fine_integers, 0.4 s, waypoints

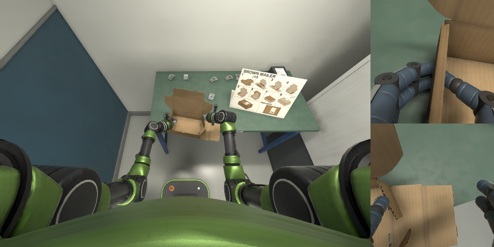R 558 -200 107, 43 -25 -87, -19 -96 18, 116, tips 0 -68 145, 12 66 147, -12 66 147. L 604 113 33, 74 -9 -67, -12 -99 -1, 3, tips 0 15 142, 12 -4 145, -12 -5 144. Base. Head 0 62. Camera 98 0 912, 47 0 -88, 0 -100 0
55811,-19980,10744,28334,-2197,6763,11633,0,-6751,14534,1151,6595,14678,-1151,6591,14658,60351,11317,3314,28238,-1746,12599,289,0,1545,14213,1152,-395,14454,-1152,-512,14425,0,0,0,5,10817

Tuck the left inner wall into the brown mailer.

55803,-20079,10328,28336,-2199,6763,11665,0,-6777,14609,1152,6638,14710,-1151,6582,14689,60353,11288,3323,28223,-1731,12588,0,0,-546,13190,1151,1391,13491,-1151,1478,13242,-1,-5,-3,2,10817
